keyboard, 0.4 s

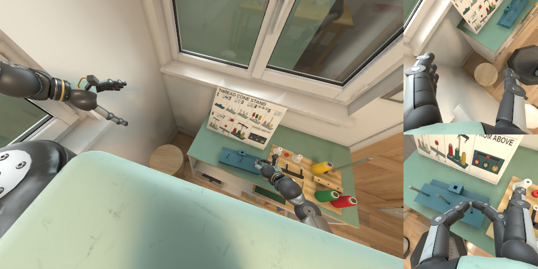R 321 706 249, -6 68 73, 100 -2 10, 3, tips 0 -11 145, 23 85 143, 0 10 146, -23 81 144. L -301 373 355, 52 75 41, 20 36 -91, 126, tips 0 76 145, 23 -74 147, 0 -74 147, -23 -74 147. Base. Camera 837, 0 86 51, 100 0 0

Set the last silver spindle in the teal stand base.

R> f2 s2 x3
